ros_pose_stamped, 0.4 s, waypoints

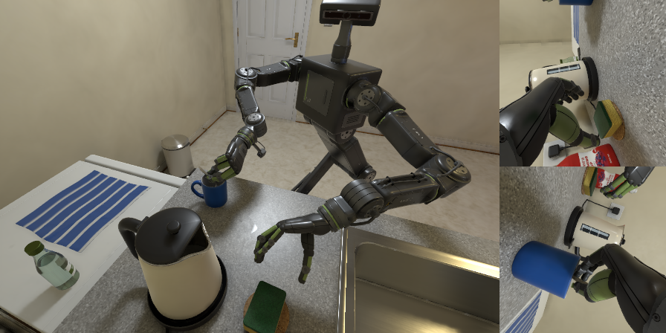R 626 197 112, 90 -15 -41, 17 99 0, 5, tips 15 35 124, 24 54 126, 6 57 125, -10 42 57, -22 42 52. L 571 521 87, 62 45 -64, -62 78 -5, 81, tips 15 1 125, 21 -95 125, 4 -95 125, -13 -95 122, -27 -93 108. Camera 738 718 559, -33 -71 -62, -91 42 0
right_pose: {position: {x: 0.6256, y: 0.1968, z: 0.1121}, orientation: {x: 0.071, y: 0.836, z: -0.046, w: 0.542}}
right_gripper: {position: 0.0054}
right_thumb: {thumb_x: 0.0150, thumb_y: 0.0352, thumb_z: 0.1243}
right_index: {index_x: 0.0242, index_y: 0.0545, index_z: 0.1257}
right_middle: {middle_x: 0.0062, middle_y: 0.0567, middle_z: 0.1251}
right_ring: {ring_x: -0.0103, ring_y: 0.0423, ring_z: 0.0569}
right_little: {little_x: -0.0219, little_y: 0.0417, little_z: 0.0516}
left_pose: {position: {x: 0.5711, y: 0.5208, z: 0.0866}, orientation: {x: -0.306, y: 0.853, z: 0.119, w: 0.406}}
left_gripper: {position: 0.0813}
left_thumb: {thumb_x: 0.0152, thumb_y: 0.0013, thumb_z: 0.1245}
left_index: {index_x: 0.0208, index_y: -0.0951, index_z: 0.1254}
left_middle: {middle_x: 0.0042, middle_y: -0.0949, middle_z: 0.1254}
left_ring: {ring_x: -0.0128, ring_y: -0.0954, ring_z: 0.1219}
left_little: {little_x: -0.0274, little_y: -0.0932, little_z: 0.1077}

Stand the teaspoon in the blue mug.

right_pose: {position: {x: 0.6256, y: 0.1967, z: 0.1120}, orientation: {x: 0.071, y: 0.837, z: -0.046, w: 0.541}}
right_gripper: {position: 0.0000}
right_thumb: {thumb_x: 0.0162, thumb_y: 0.0446, thumb_z: 0.1216}
right_index: {index_x: 0.0229, index_y: 0.0492, index_z: 0.1238}
right_middle: {middle_x: 0.0059, middle_y: 0.0531, middle_z: 0.1234}
right_ring: {ring_x: -0.0104, ring_y: 0.0426, ring_z: 0.0569}
right_little: {little_x: -0.0215, little_y: 0.0417, little_z: 0.0514}
left_pose: {position: {x: 0.5368, y: 0.5020, z: 0.1276}, orientation: {x: -0.309, y: 0.852, z: 0.119, w: 0.405}}
left_gripper: {position: 0.0819}
left_thumb: {thumb_x: 0.0152, thumb_y: 0.0016, thumb_z: 0.1247}
left_index: {index_x: 0.0213, index_y: -0.0956, index_z: 0.1260}
left_middle: {middle_x: 0.0040, middle_y: -0.0953, middle_z: 0.1256}
left_ring: {ring_x: -0.0127, ring_y: -0.0952, ring_z: 0.1217}
left_little: {little_x: -0.0280, little_y: -0.0959, little_z: 0.1065}
